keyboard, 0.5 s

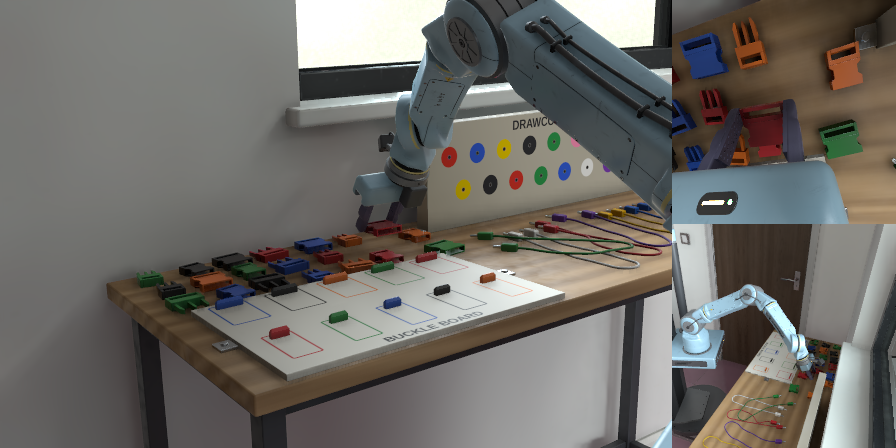R 77 306 1274, -26 86 43, 86 0 51, 46. Base. Camera 1160, -1 24 97, 100 3 0

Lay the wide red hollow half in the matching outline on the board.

> d54 r1 s67 q2 x9
